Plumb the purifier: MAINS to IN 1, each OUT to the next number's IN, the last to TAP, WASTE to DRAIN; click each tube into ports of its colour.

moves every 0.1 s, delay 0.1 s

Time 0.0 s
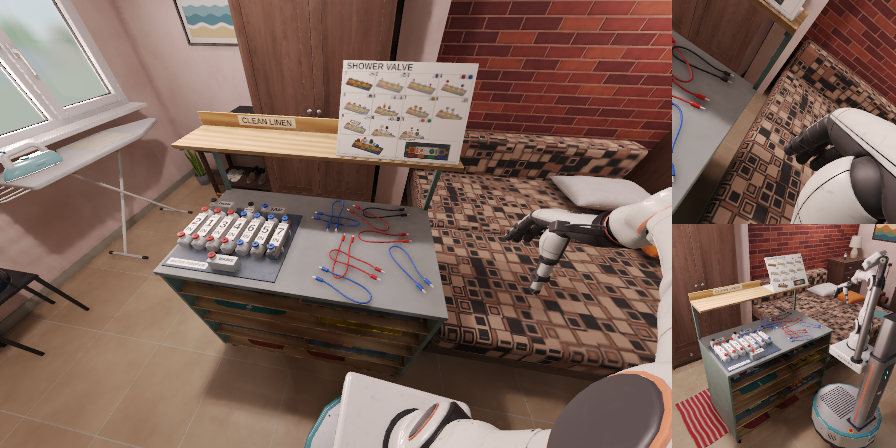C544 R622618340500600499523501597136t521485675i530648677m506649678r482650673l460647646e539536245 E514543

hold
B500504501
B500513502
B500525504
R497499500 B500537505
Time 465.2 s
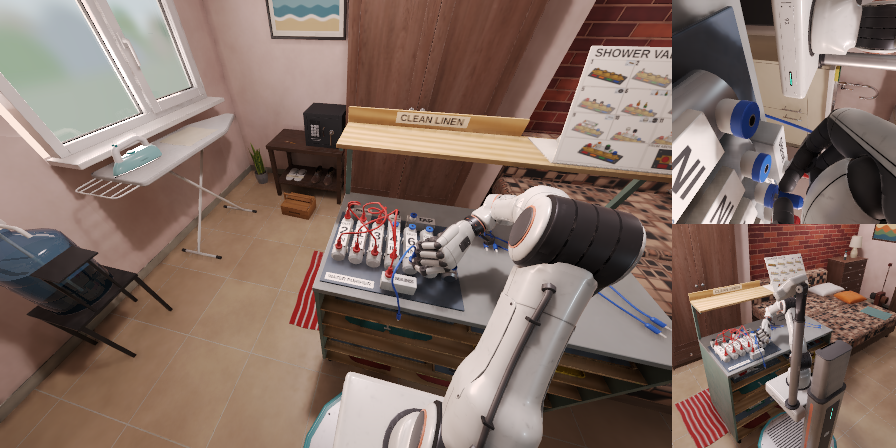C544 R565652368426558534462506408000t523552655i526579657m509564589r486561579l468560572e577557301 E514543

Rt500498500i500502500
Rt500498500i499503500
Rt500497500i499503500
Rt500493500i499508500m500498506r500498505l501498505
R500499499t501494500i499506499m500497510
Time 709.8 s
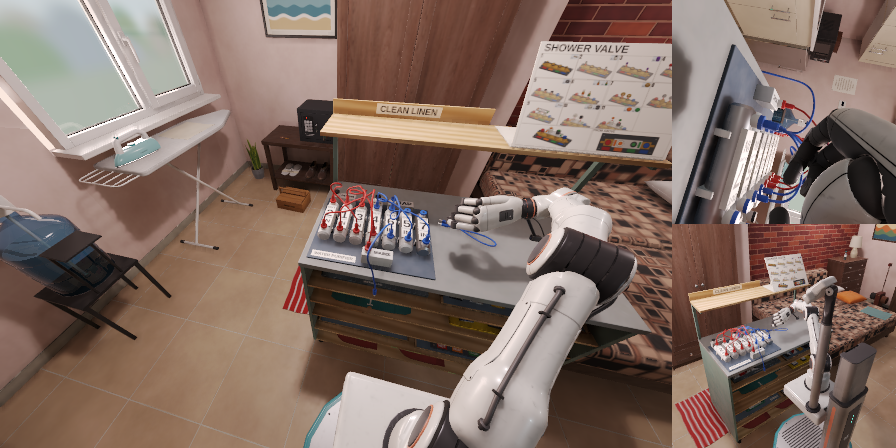C544 R610638400452546575415496447015t524541654i524592656m509562605r486557594l470555584e598573302 E514543

R506497444501504500500i500498500
R502499445501503500500t501505499i501495499m500500497r500501497l500501498
R498502445501503500500t500499500i500499500m500500501r499500500l500500501
R489506447502502500500t501503499i501496499m500500499r500500499l500500499
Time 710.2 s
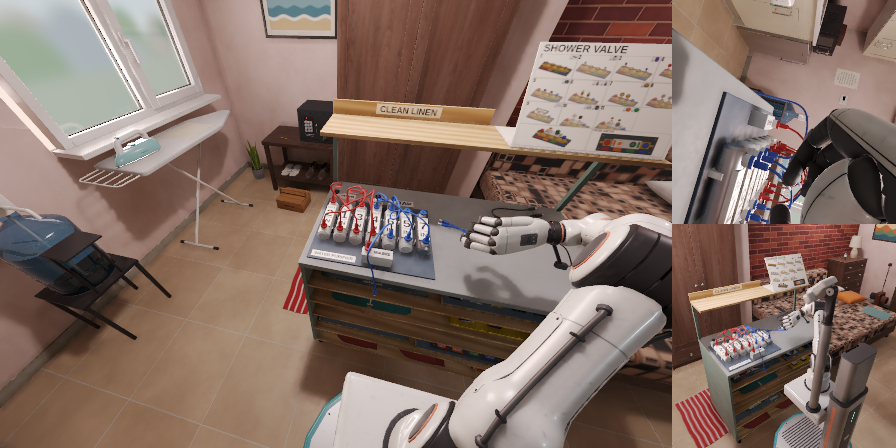C544 R611638378457543579411498454009t524545654i525588656m509562603r486558592l470556583e594559288 E514543

R481510448503502501500t500499501i500502501m500500502r500499502l500499502
R476513452503502501500r500500501
R472516454503501501500
R469519457503501501500i499500500
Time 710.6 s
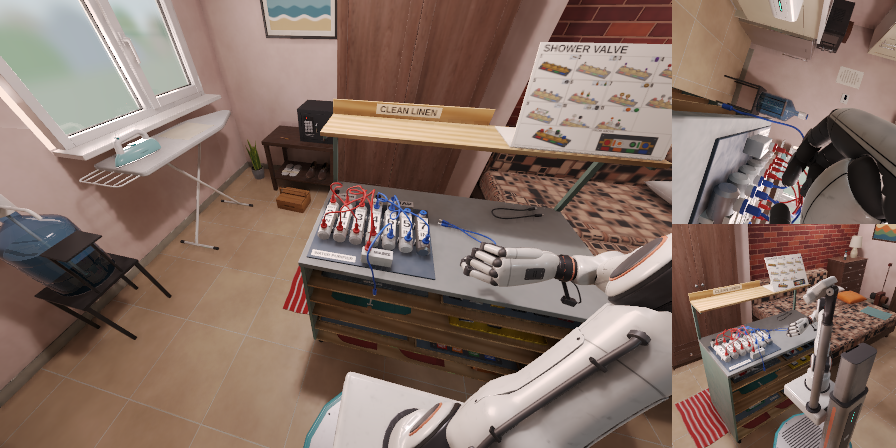C544 R602643357461538584409500458010t525544654i525590657m509562605r486557594l469555585e588550277 E514543

R467522461503501501500
R464526468503500501500
R462531476502500501500
R461536485502499501500
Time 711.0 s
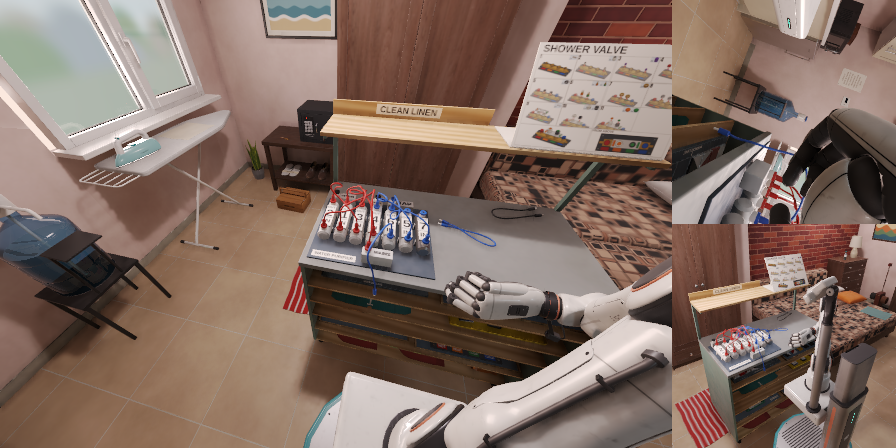C544 R587654344463532587408501460010t524544655i525590657m509562605r486557594l469555585e585547272 E514543

R461538492502498501500
R462538497501498501500
R462538499501499501500
R462538501502499501500
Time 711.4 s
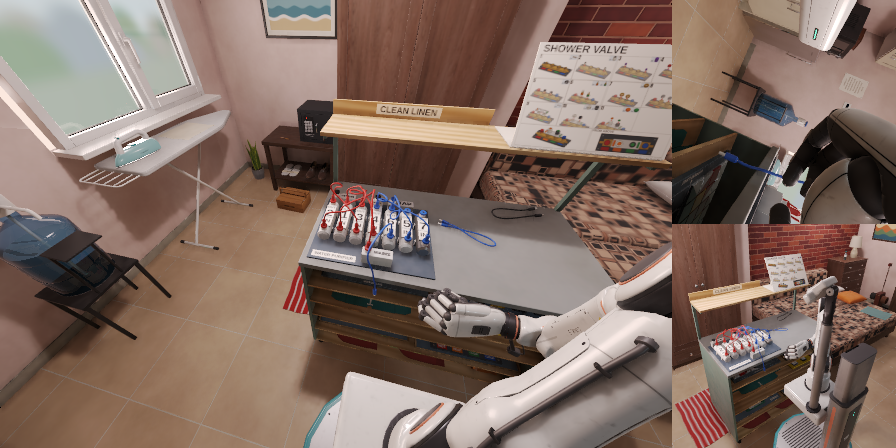C544 R571670342461528588409500459010t524544655i525590657m509562605r486557594l469555585e591552279 E514543

R461537503502499501500
R462532510500498501500
R464525516499496500500
R469518519499496500500
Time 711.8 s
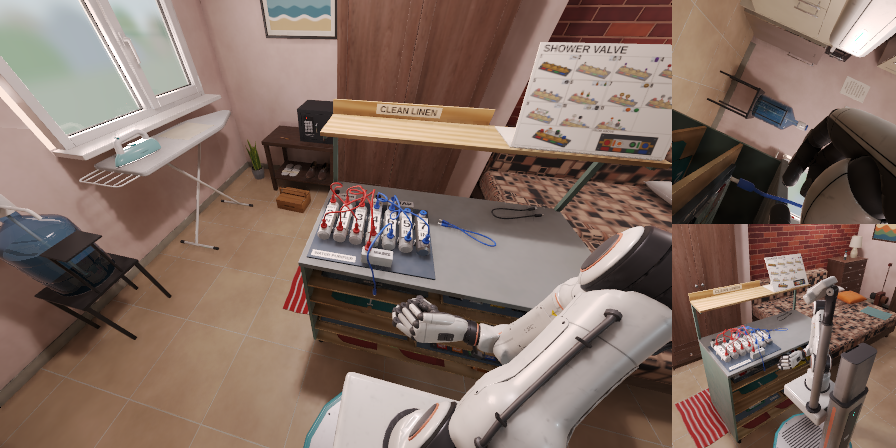C544 R554684346457525587410500456010t524544655i525590657m509562605r486557594l469555585e595562292 E514543

R475512519499496500500
R482507516499497500500
R487504513499498500500
R493501507
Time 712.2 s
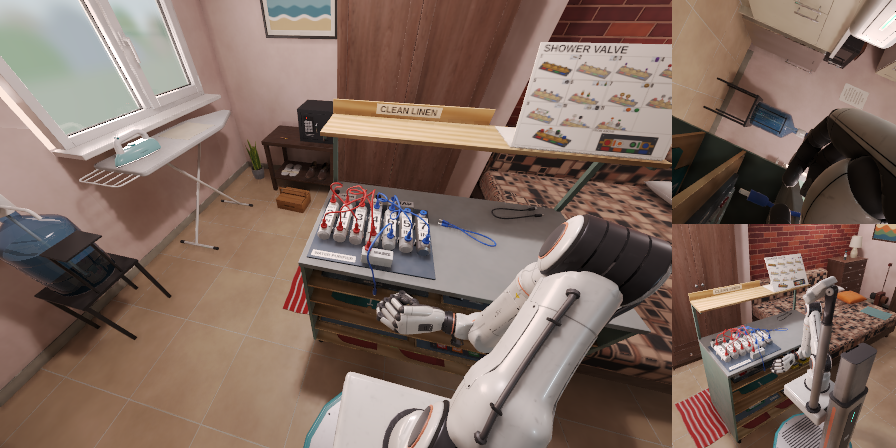C544 R545689352454526585412499452010t524544655i525590657m509562605r486557594l469555585e591565301 E514543

hold
hold
hold
R495502505501499498500
R490505510501499495500
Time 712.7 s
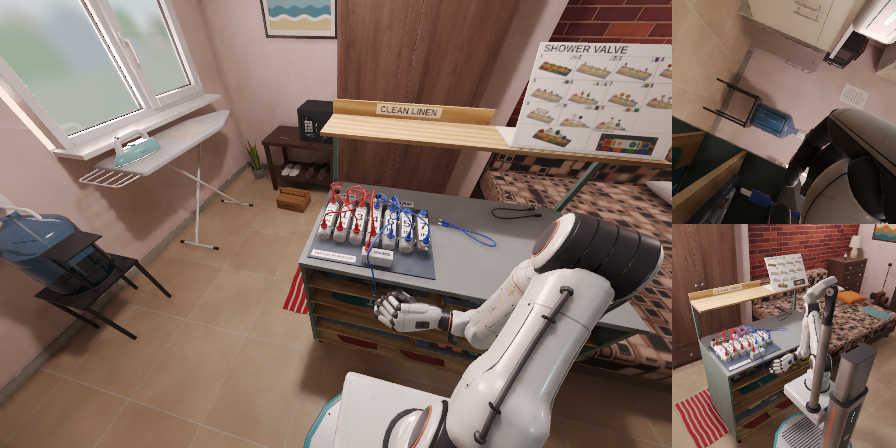C544 R545689353454526585412499452010t524544655i525590657m509562605r486557594l469555585e590565302 E514543

R487505512501500494500
R487505511501500495500
R489504509501500497500
R491504508
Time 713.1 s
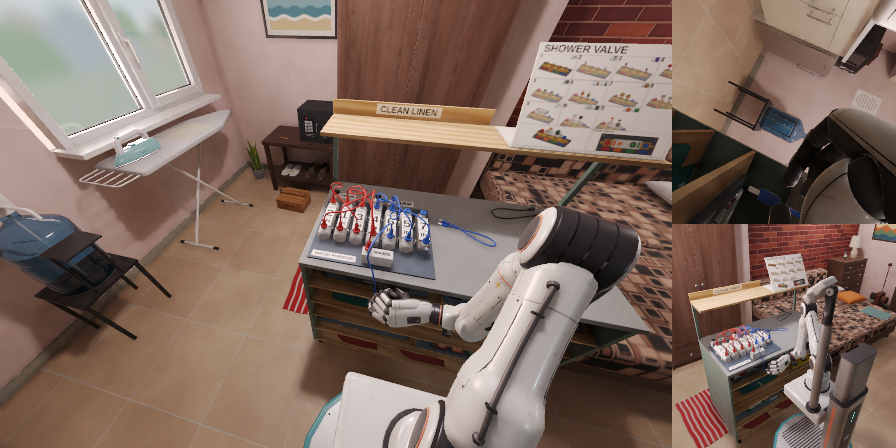C544 R539692358455528585413507451010t524544655i525590657m509562605r486557594l469555585e585565305 E514543

R493503508
R494503508
R496502506
R497501505
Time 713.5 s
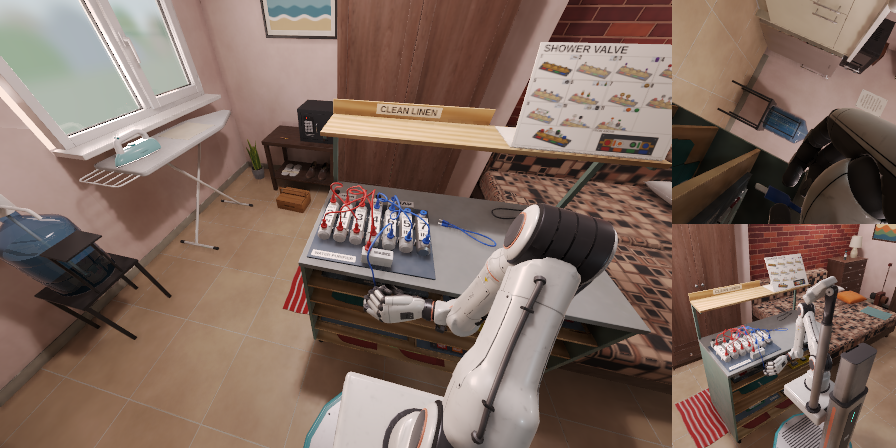C544 R537693362455528585413507451010t524544655i525590657m509562605r486557594l469555585e583566308 E514543

hold
hold
hold
Rt500505500i501495500
hold
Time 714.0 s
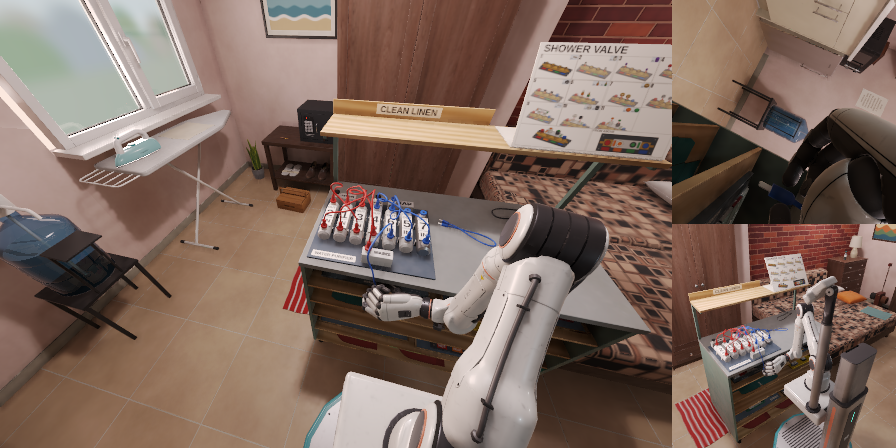C544 R536693363455528585413507451010t524544655i525590657m509562605r486557594l469555585e582566309 E514543

Ri501495500
Rt500503500i500495500
Ri500495500
Rt500502500i500495500
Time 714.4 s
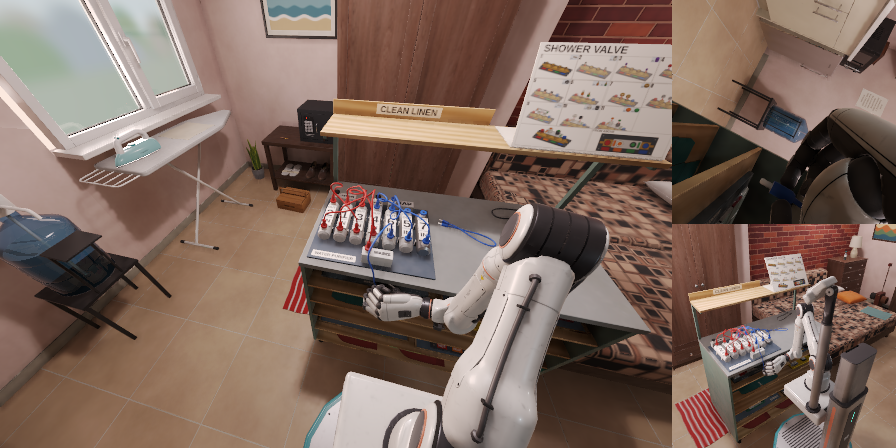C544 R536693363455528585413507451002t525549655i526583657m509561605r486557594l469555585e582566309 E514543

Rt500500499i500498499l501500499
Rt500504497i501495496m500500497r500500497l501501497
Rt501508496i502492495m500500495r500500496l501501496
Rt501509496i502491495r500500496l501501496
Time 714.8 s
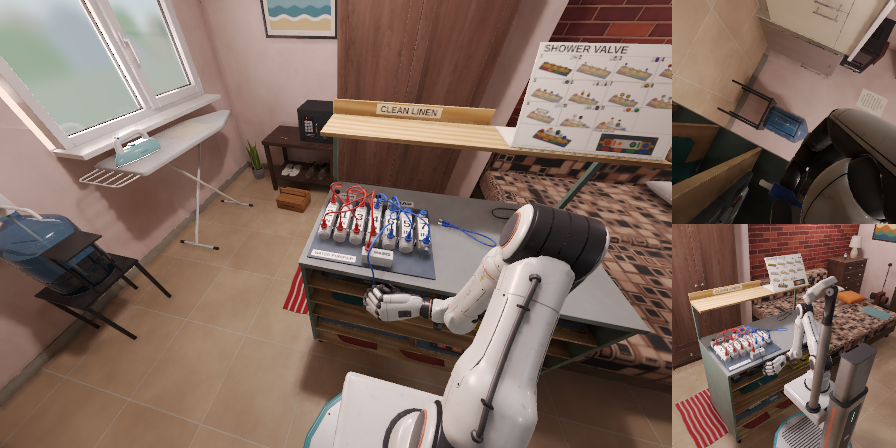C544 R536693363455528585413507451001t524549654i526581657m509561604r486557593l470555584e582566309 E514543

Rt501509496m500500495r500500496l501501496
Rt501509497i501491496m500500496r500500496
Rm500500496r500501496l500501497
Rm500500496r500501496l500501497
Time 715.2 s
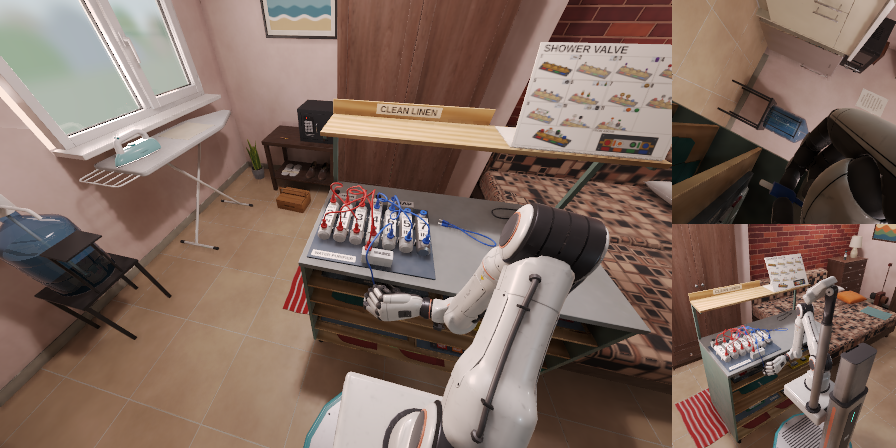C544 R536693363455528585413507451000t524551653i526580656m509562597r486557587l470557578e582566309 E514543

Rm500500496r500501496l500501497
R502498496t502515493i503485492m500501496r500501496l500501497
R506496489t504524488i505478487
R511493481i505477486m500502498r499502498l500501498
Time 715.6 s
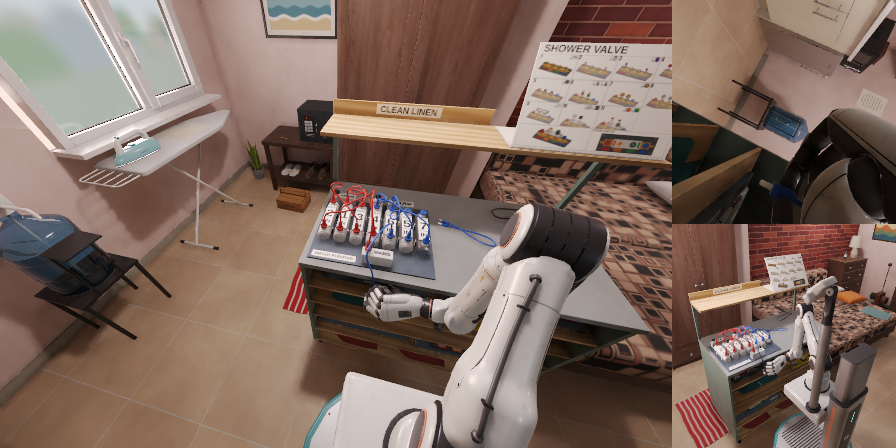C544 R536693362455528585413507451000t524551653i526580656m509562592r486558582l469558574e583566307 E514543

R516489474t504524487i505477486m500501498r499502498
R524482471498502498500t504524488m500501498
R531474471496503496500r500502498l500500499
R535468474495503495500
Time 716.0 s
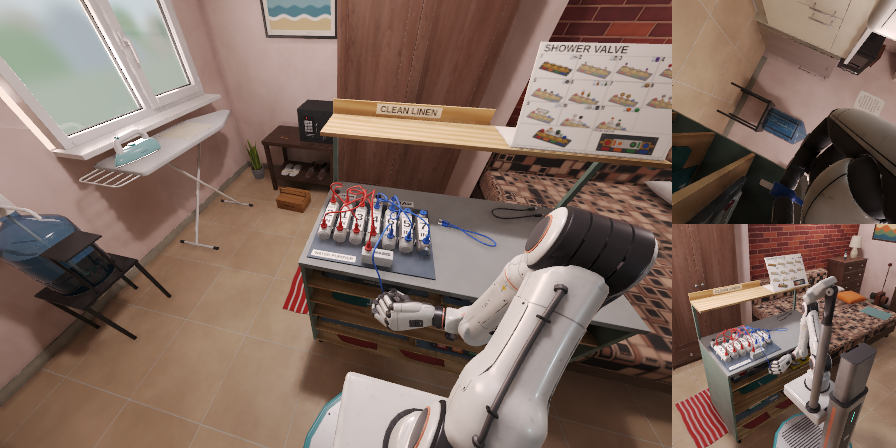C544 R543689353457530585412508453000t524552653i526580656m509564590r486560580l469559573e586561299 E514543

R537465477495503494500
R536461482496503494500
R532456488496504494500
R527452495496504493500
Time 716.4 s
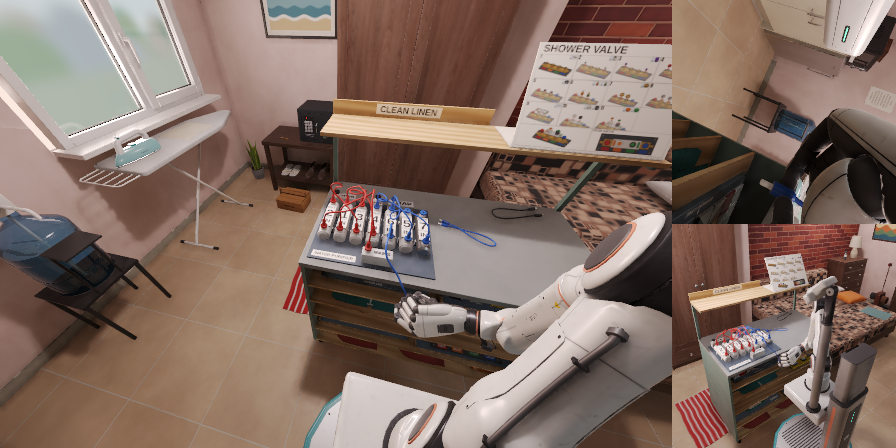C544 R561672342464540585411512457000t524552653i526580656m509564589r486561579l468559572e575543273 E514543

R524448500497503492500
R522447504497503492500
R521446508497503493500
R519447513498503494500
